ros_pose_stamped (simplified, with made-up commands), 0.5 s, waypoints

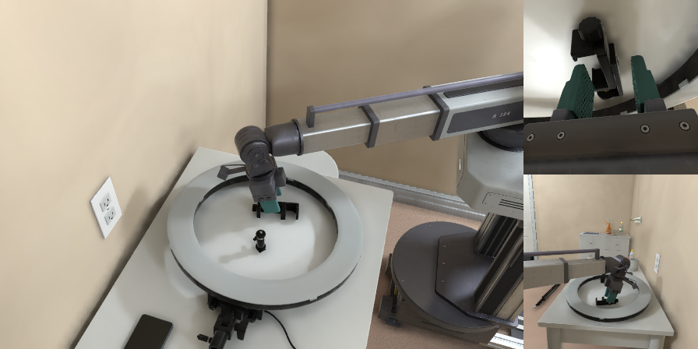R 580 359 801, -25 -6 -97, 22 -97 0, 43. Camera 379 1099 1680, 21 -67 -72, -95 -30 1
pose: {position: {x: 0.5805, y: 0.3590, z: 0.8010}, orientation: {x: 0.985, y: 0.112, z: -0.129, w: 0.015}}
gripper: {position: 0.0426}

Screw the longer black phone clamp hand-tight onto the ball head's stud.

pose: {position: {x: 0.5805, y: 0.3590, z: 0.7800}, orientation: {x: 0.986, y: 0.108, z: -0.129, w: 0.014}}
